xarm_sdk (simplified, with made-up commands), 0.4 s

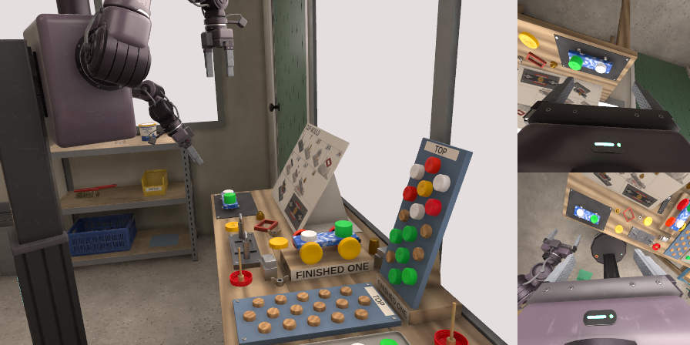R 442 36 462, 0 0 -100, 0 -100 0, 110. L 427 216 166, 44 -25 -86, 31 94 -12, 110. Base. Camera -162 -1026 474, 55 80 -26, 82 -58 -5
right.set_servo_cartesian([442.4, 35.8, 461.7, 179.8, 0.1, 0.0])
right.set_gripper_position(850)
left.set_servo_cartesian([427.2, 216.4, 165.6, -172.4, 29.2, 165.8])
left.set_gripper_position(850)
base.move(0.0, 0.0, 0.0)

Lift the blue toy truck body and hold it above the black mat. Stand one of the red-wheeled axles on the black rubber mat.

right.set_servo_cartesian([442.5, 36.0, 461.6, 179.9, 0.2, 0.0])
left.set_servo_cartesian([417.8, 145.6, 152.8, -177.2, 33.6, 157.4])
